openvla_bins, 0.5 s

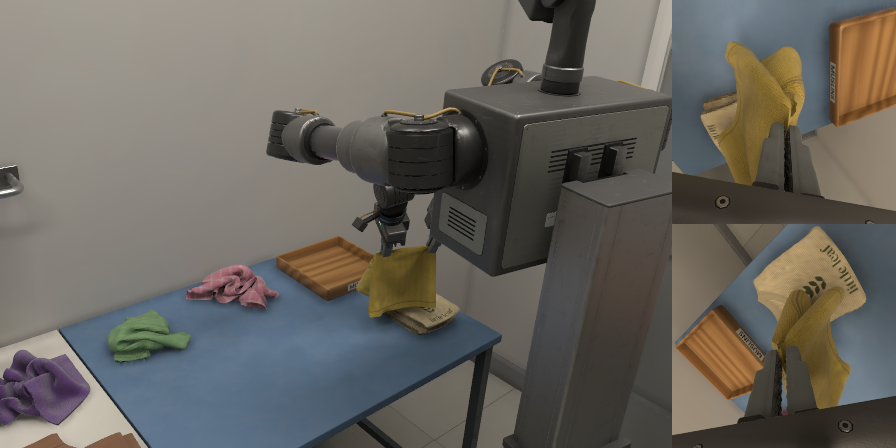R 242 56 1655, -23 69 68, 21 72 -66, 7. L 123 65 1625, -3 68 73, -25 -71 66, 3. Base. Camera 1755, 4 -91 -41

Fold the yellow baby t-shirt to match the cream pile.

123 121 145 127 117 123 18 125 123 141 128 119 124 3 128 128 128
